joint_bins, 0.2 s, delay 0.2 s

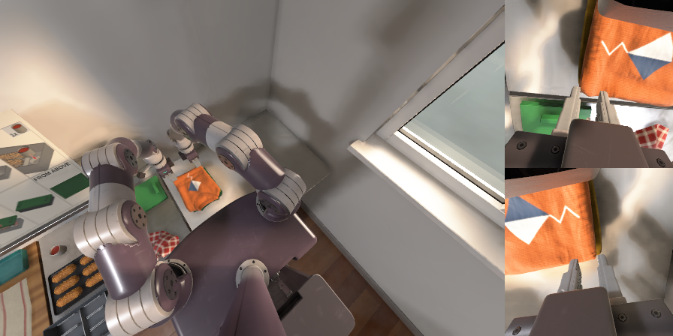R joints -15 60 24 58 2 44 -76, 510 -61 105, -12 0 -99, 99 -1 -12, 26. L joints -13 63 18 63 2 43 -79, 514 75 106, -12 0 -99, -99 1 12, 26. Torso joints 840. Base. Camera -6 -38 895, 35 -27 -90, -61 -79 0

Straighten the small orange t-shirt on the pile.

129 123 130 132 130 124 126 70 128 124 130 131 128 124 128 70 128 128 128 128
